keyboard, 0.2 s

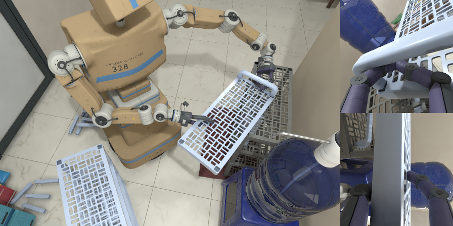R 172 925 557, 97 22 -12, 19 -96 -18, 0, tips 0 4 138, 0 21 150. L 458 888 739, -27 23 -94, -74 57 35, 0, tips 0 6 140, 0 -3 143. Camera 1588, -1 83 55, 100 1 0

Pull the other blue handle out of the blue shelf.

R> k4 e1 l5 x1 L> i1 q1 j2 thumb 0 9 7 index 0 -12 12
